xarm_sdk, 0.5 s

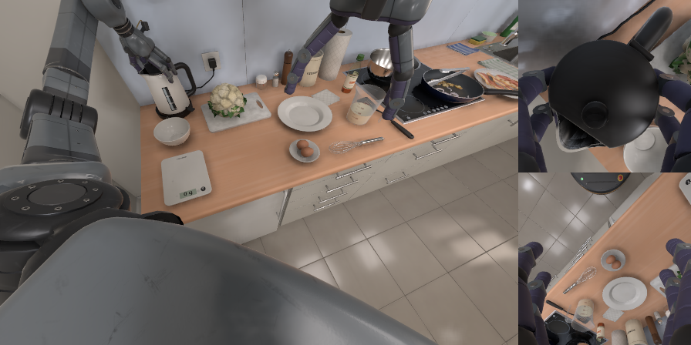R 452 24 416, 0 0 -100, 0 100 0, 151, tips 22 -87 176, 22 87 176, -22 87 176, -22 -87 176. L 655 758 190, 31 3 -95, 10 -100 0, 105, tips 22 61 176, 22 -63 176, -22 -65 176, -22 64 176. Camera 115 30 607, 50 23 -84, 42 -91 0
right.set_servo_cartesian([452.2, 23.5, 415.8, 180.0, -0.1, -179.9])
right.set_gripper_position(850)
right.move_thumb(22.1, -87.4, 176.0)
right.move_index(22.1, 87.2, 176.1)
right.move_middle(-22.1, 87.2, 176.1)
right.move_ring(-22.1, -87.2, 176.1)
left.set_servo_cartesian([655.4, 757.9, 190.4, 179.8, -18.2, 5.5])
left.set_gripper_position(591)
left.move_thumb(22.2, 61.4, 176.4)
left.move_index(22.1, -63.0, 176.2)
left.move_middle(-22.1, -65.0, 176.3)
left.move_ring(-22.1, 63.6, 175.9)

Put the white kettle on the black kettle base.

right.set_servo_cartesian([451.7, 23.5, 416.1, 180.0, 0.0, -179.9])
left.set_servo_cartesian([655.6, 758.1, 188.2, 179.6, -18.6, 5.7])
left.set_gripper_position(658)
left.move_thumb(22.0, 69.5, 176.3)
left.move_index(22.1, -70.5, 176.4)
left.move_middle(-22.1, -72.4, 176.5)
left.move_ring(-22.1, 70.8, 176.1)
